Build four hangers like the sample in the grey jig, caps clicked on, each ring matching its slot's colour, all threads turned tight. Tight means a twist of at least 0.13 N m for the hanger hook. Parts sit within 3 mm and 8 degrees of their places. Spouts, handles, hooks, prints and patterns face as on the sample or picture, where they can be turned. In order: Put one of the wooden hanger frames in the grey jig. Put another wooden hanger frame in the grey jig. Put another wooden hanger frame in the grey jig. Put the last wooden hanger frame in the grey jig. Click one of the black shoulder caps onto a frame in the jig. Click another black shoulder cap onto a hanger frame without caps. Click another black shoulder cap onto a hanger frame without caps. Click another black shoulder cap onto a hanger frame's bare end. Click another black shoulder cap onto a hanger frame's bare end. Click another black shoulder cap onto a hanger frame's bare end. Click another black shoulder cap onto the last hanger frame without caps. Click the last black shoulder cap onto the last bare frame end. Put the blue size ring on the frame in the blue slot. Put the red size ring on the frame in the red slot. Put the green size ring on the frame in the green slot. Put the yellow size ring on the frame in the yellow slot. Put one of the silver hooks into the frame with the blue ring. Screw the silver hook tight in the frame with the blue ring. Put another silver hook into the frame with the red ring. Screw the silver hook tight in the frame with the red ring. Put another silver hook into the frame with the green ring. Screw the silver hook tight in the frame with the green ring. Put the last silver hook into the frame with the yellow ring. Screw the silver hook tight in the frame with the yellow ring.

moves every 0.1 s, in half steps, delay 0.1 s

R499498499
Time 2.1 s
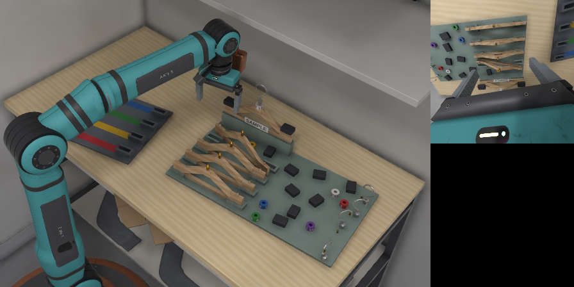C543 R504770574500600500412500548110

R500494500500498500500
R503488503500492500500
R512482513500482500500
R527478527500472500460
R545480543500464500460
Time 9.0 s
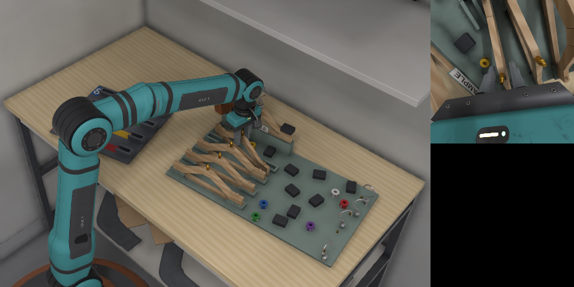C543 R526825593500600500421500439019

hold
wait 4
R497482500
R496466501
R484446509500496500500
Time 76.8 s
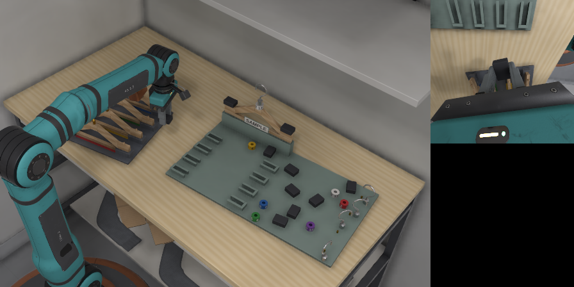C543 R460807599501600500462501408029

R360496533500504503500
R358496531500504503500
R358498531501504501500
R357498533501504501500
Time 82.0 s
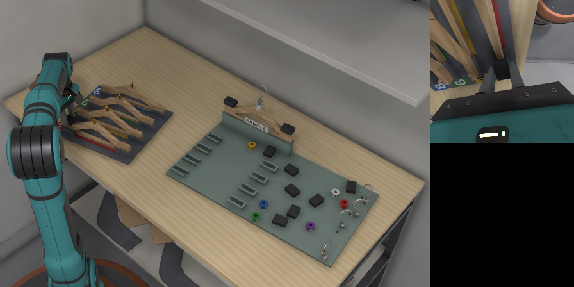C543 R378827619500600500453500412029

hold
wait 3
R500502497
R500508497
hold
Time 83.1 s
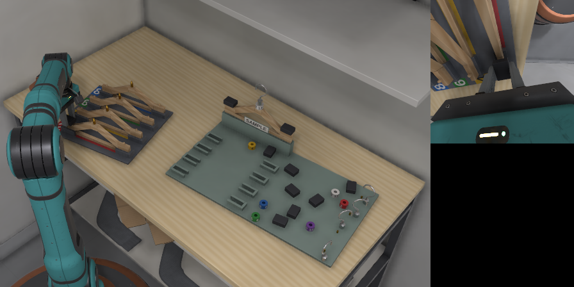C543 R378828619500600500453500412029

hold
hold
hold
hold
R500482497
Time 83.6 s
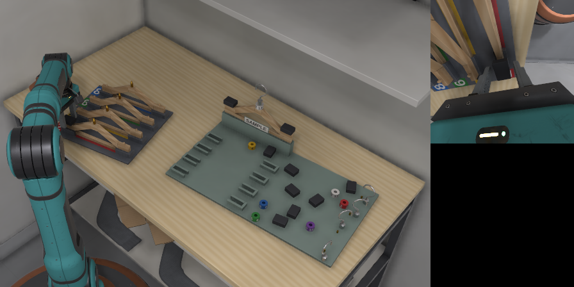C543 R378828619500600500453500412047

R503464497
R513432494500504500500
R530410489500506500500
R562406476500508500500
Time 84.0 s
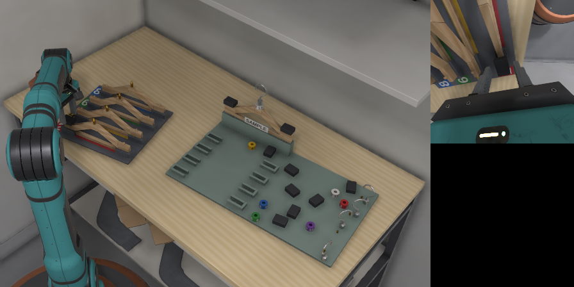C543 R379822619500600500452500412047

R592418465500508500500
R615440455500508500500
R628460451500508500500
R636478447500508497500
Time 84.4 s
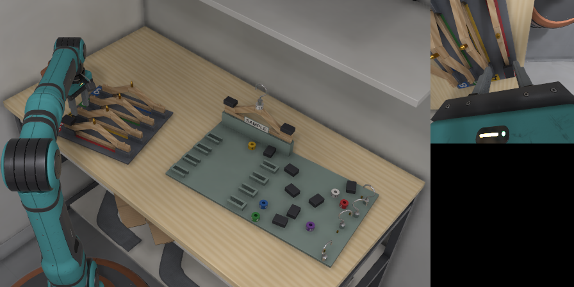C543 R394809614499600500449500414047

R638488447500508497500
R640494446500508497500
R641498447499508499500
R640500449499508499500
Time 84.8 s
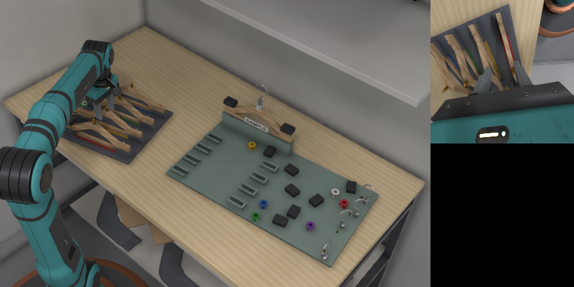C543 R416807605499600501445500417047

R640500449499508499500
R640500449500508497500
R641500447500508497500
R641500447500508497500
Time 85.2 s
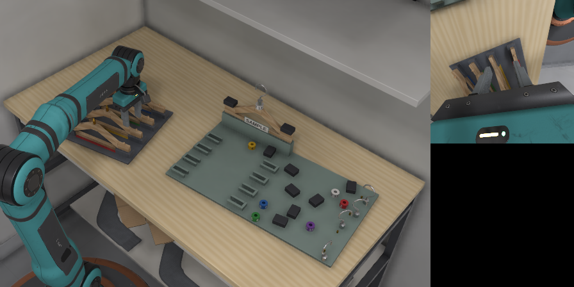C543 R439807597499600500441500419047

R640498446
R640498446499506499500
R641500447499508499500
R641502447499508499500
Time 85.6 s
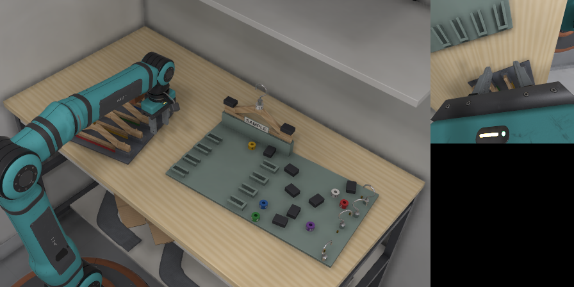C543 R461807588499600501438500422047

R641500447500508497500
R640498449500506497500
R640500449499508499500
R640500449499508499500
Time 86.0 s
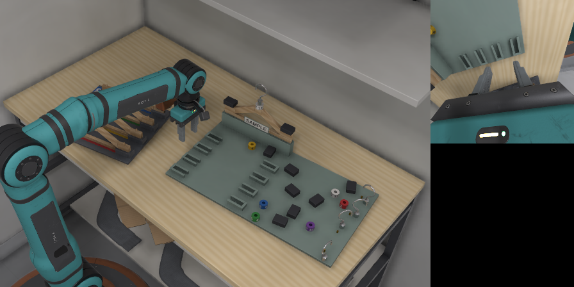C543 R484807580499600501435500424047

R641502447499508499500
R640500446499506499500
R640500446499506499500
R638500447499506499500
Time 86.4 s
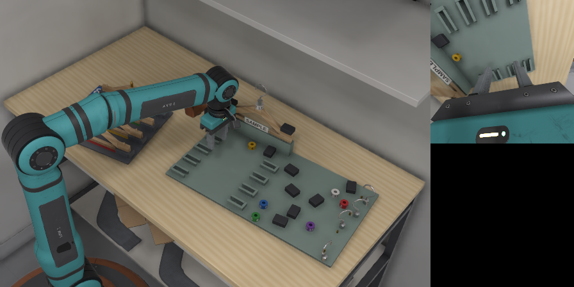C543 R507807572499600501431500427047

R640500449499508499500
R640500449499508499500
R640502449499508499500
R638508447499508499500
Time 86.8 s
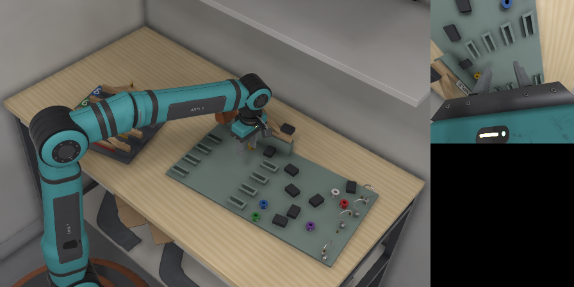C543 R530807563499600501428500430047

R637518448499508496500
R631534451500508497500
R624552455499508499500
R601576462499510499500
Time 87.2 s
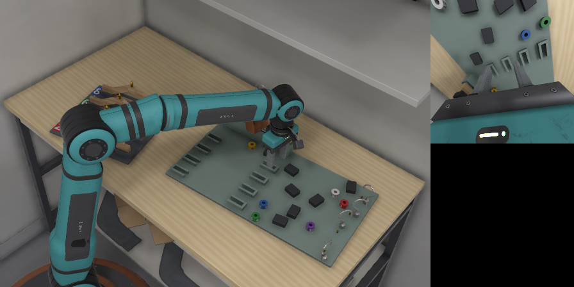C543 R552811555499600501425500434047

R576592471499508499500
R545586481499508499500
R522566491
R507538496
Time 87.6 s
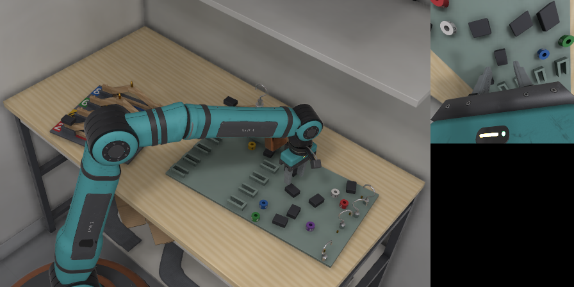C543 R564825550499600500422499437047

hold
hold
hold
hold
hold
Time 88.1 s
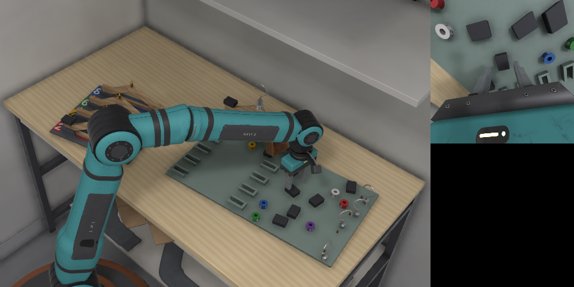C543 R565829550500600500422500438047

hold
R496496501
hold
R494496500
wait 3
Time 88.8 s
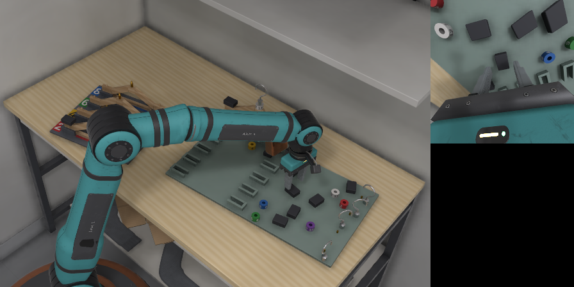C543 R565829550500600500422500438047

R497506500
R497518500
R497536500
R497548500
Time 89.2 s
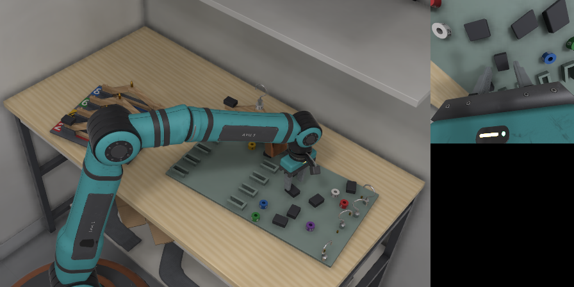C543 R565830550500600500422500438047

R496546501
R496538501
R497520500501500499500
hold
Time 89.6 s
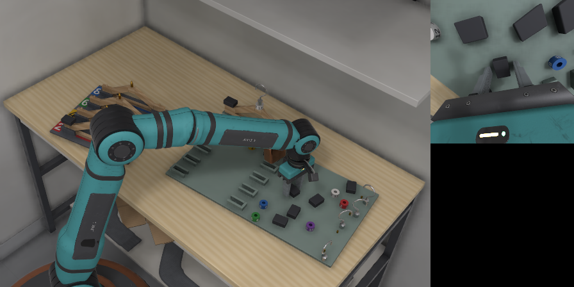C543 R564838550500600500422500438047

hold
hold
R497498500500500500460
R497498500500500500460
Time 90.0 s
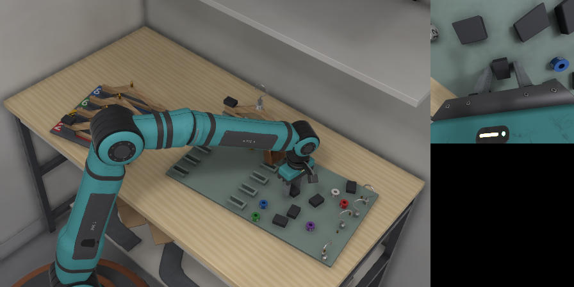C543 R564839550500600501422500438047

R497498500500500500460
R499498499500500500471
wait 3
R497482500
R497464500
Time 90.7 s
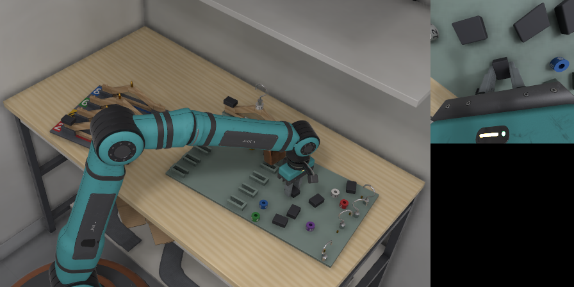C543 R564839550500600500422500438029

R493428501500498500500
R486400505500496500500
R467380514500494500500
R445376523500492500500
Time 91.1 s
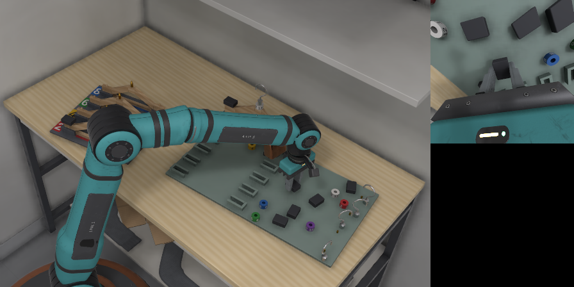C543 R564830551500600500422500437029

R420390534500490500500
R399410543500490500500
R383436552500490500500
R374458558500492500500
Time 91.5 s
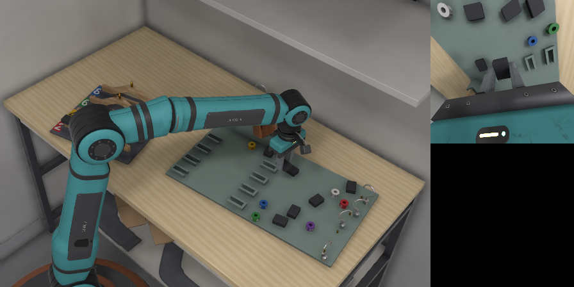C543 R553812556500600500426500433029

R368478560500492500500
R367488562501492501500
R365494560501492501500
R365496560501492501500
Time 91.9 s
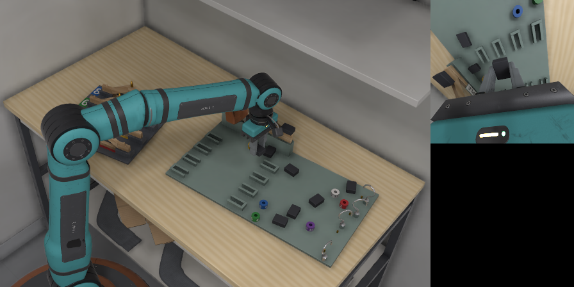C543 R532807566500600500429500430029

R364498561501492501500
R364498561501492501500
R364498561501492501500
R364498561501494501500
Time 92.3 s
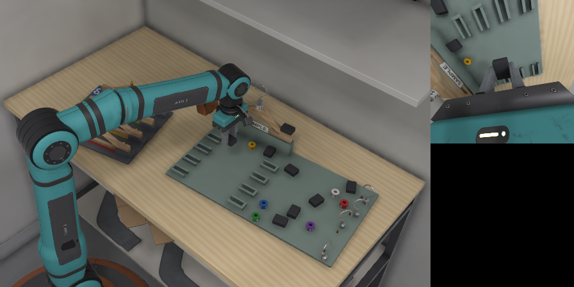C543 R511807576500600500432500427029

R364498561501494501500
R365498563501494501500
R364498561501492501500
R365498563501492501500
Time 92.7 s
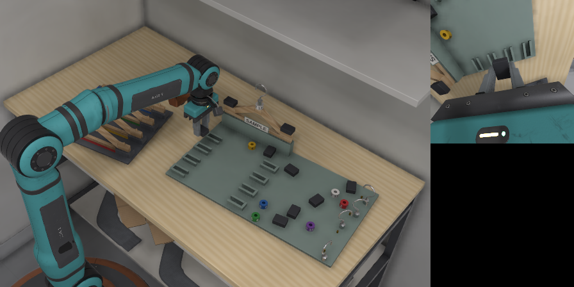C543 R489807586500600500435500424029

R364498561501492501500
R364498561501492501500
R367498562501492501500
R367498562501492501500
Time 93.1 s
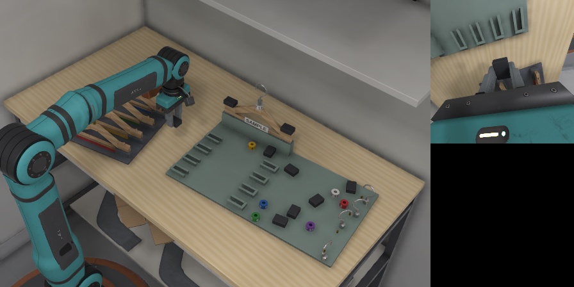C543 R467807597500600500438500421029

R367498562501494501500
R364500561501494501500
R364500561501494501500
R365498563501492501500
